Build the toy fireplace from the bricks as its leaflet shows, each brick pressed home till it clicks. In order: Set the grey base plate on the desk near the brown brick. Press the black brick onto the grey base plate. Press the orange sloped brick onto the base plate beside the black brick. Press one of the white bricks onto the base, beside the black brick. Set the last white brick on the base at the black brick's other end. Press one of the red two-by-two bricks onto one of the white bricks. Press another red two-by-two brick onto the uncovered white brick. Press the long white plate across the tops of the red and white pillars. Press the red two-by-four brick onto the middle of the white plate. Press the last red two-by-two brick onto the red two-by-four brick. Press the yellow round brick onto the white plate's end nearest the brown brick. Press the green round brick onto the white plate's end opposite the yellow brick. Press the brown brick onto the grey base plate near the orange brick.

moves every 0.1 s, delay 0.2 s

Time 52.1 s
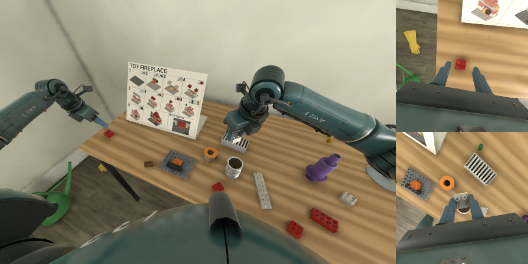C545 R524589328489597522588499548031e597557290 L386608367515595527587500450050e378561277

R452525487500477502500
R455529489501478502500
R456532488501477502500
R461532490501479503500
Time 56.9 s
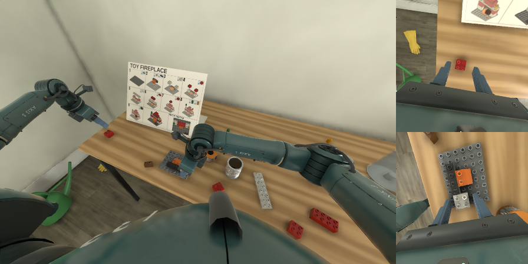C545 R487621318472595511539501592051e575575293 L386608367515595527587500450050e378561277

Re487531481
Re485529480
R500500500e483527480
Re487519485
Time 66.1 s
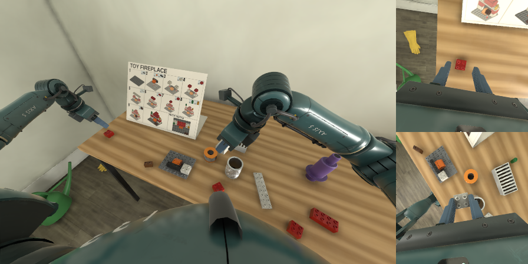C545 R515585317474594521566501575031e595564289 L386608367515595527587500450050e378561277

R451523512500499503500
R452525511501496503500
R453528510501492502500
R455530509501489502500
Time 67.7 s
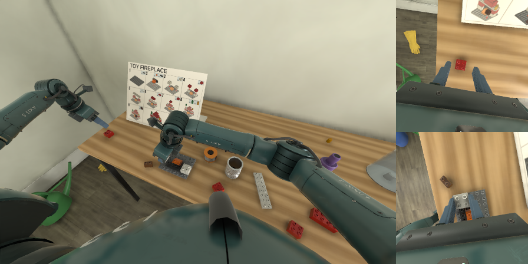C545 R464614327463592516539500592031e555573296 L386608367515595527587500450050e378561277

R501514500
R500509500
hold
hold
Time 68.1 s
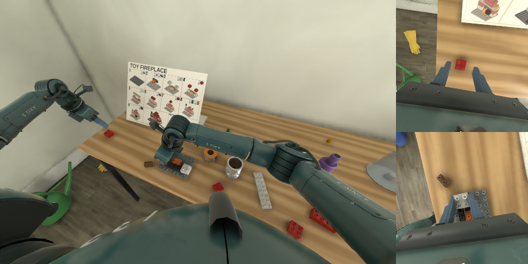C545 R464619328464592516539500592031e555575295 L386608367515595527587500450050e378561277

R499506499
R498513499
R499513499
R501516499
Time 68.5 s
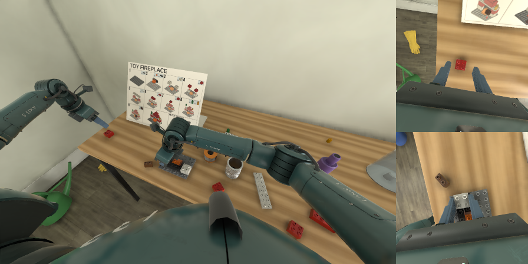C545 R464620328463592516539500592031e555576295 L386608367515595527587501450050e377561278

hold
R501515499498500498500
R501510499
R501506499
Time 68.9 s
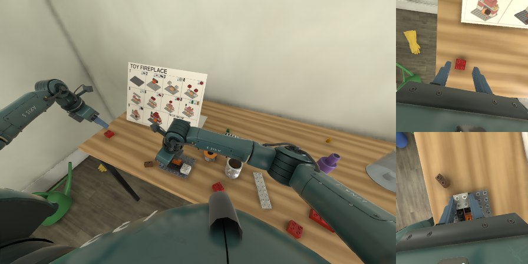C545 R464621328462591517539499592031e555576295 L386608367515595527587501450050e377561278

hold
R501505499
hold
hold
R501501499
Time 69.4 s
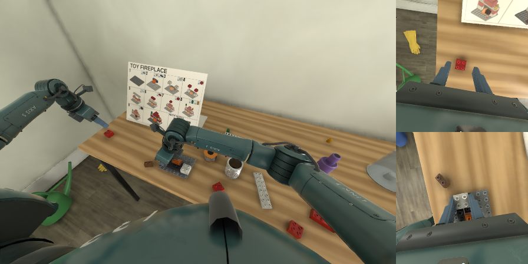C545 R464621328463591516539500592031e555576295 L386608367515595527587500450050e378561277

R501497500
hold
R500497500
hold
hold
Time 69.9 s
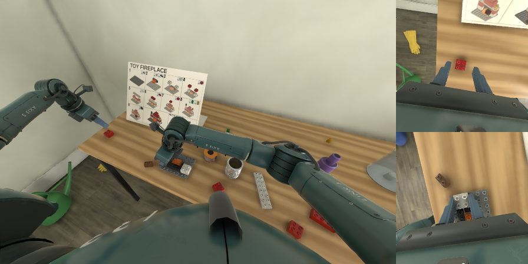C545 R464620328464592515539500592031e555575295 L386608367515595527587500450050e378561277

R500500500
R500501499
R501506499
R501510499
R501511500
R500512500
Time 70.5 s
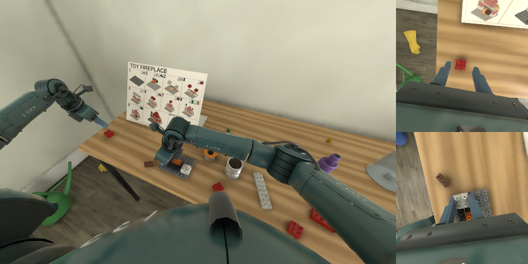C545 R464621327464592515539500592031e555576295 L386608367515595527587500450050e378561277

R500512500
R500510500
R500506500
R500502500
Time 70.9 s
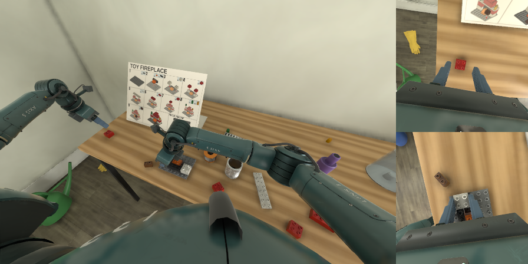C545 R464622328462591516539500592031e555577295 L386608367515595527587501450050e377561278

R500501500
hold
hold
hold
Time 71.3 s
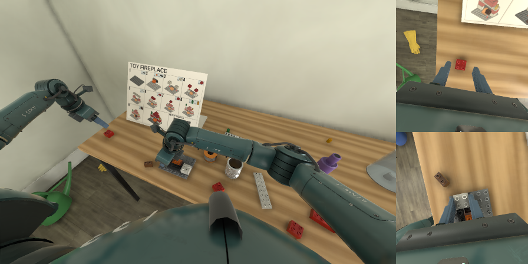C545 R464622327463592515539500592031e555576295 L386608367515595527587500450050e378561277

R500501500500500500520
R500500500
hold
hold
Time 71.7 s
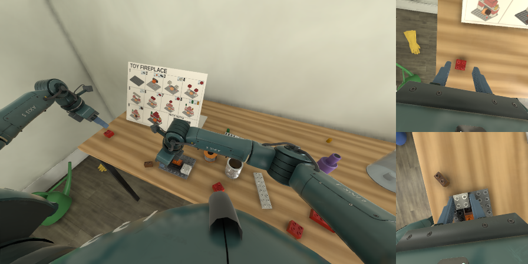C545 R464622327463592515539500592040e555576295 L386608367515595527587500450050e378561277

hold
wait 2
R500489500 L500508500
R503479501500501500500 L500516500
R521477505499506498500e513493503 L500520500
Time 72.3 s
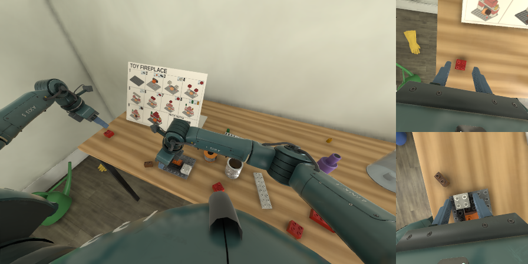C545 R464622327463592515539500592051e555576295 L386608367515595527587500450050e378561277

R540481510499512496500 L500516500
R551485512500515495500 L501509500
R554486512500516495500
R554488512500516496500
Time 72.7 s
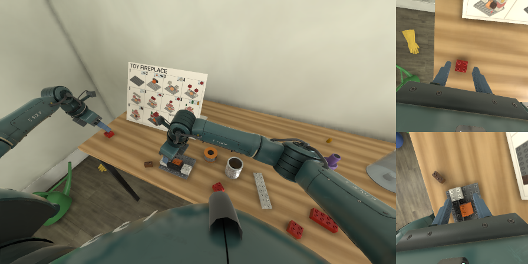C545 R475613330469593519549499587051e565573296 L386615367515595527587500450050e378563277

R554491513500516496500
R554494513500516496500
R555495513501516497500
R554498513501515498500
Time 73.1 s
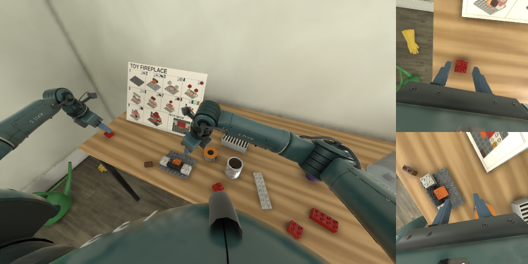C545 R495608335478594524566496575051e576571295 L386616367515595527587500450050e378563277

R555499513501515498500
R555501513500516499500
R554501512500516499500
R554501513501515499500
